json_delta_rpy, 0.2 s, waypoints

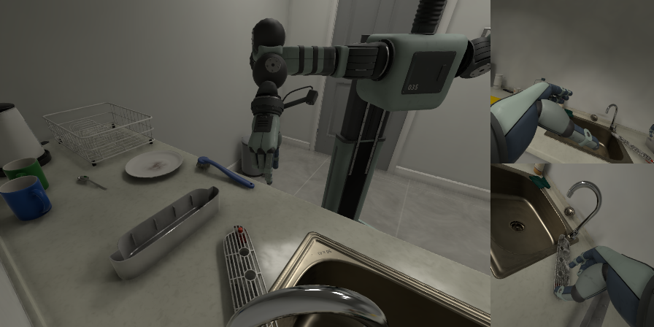R 412 -562 182, -1 15 -99, 89 -46 -8, 27, tips 13 12 105, 13 66 105, 5 36 62, -8 34 56. L 459 51 338, 3 -97 -25, -94 6 -35, 81, tips 13 10 103, 18 -89 104, 3 -89 105, -11 -90 102. Camera 807 -674 436, -86 12 -50, 14 99 0

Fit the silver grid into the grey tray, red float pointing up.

{"right": {"position": {"x": 18.1, "y": -11.4, "z": -19.3}, "rotation": {"roll": -10.9, "pitch": 3.6, "yaw": 7.2}, "thumb": {"thumb_x": 0.1, "thumb_y": -0.3, "thumb_z": 0.0}, "index": {"index_x": 0.0, "index_y": 0.2, "index_z": 0.0}, "middle": {"middle_x": 0.0, "middle_y": 0.0, "middle_z": 0.1}, "ring": {"ring_x": -0.2, "ring_y": 0.0, "ring_z": 0.5}}, "left": {"position": {"x": 0.0, "y": 0.2, "z": 0.0}, "rotation": {"roll": -0.1, "pitch": -0.1, "yaw": 0.0}}}
